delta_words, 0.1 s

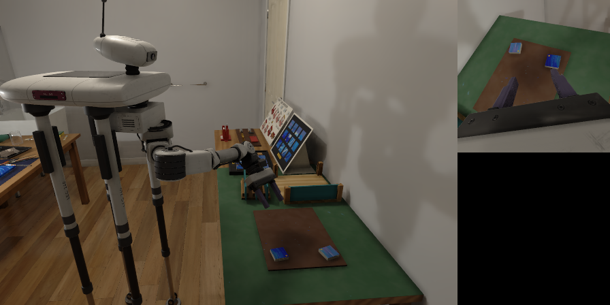R 157 570 904, 45 68 -58, -79 1 -61, 65. Base. Camera 725, -1 38 93, 100 2 0

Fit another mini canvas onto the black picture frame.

R right 5 down 26 near 57 cw 11 B500500500
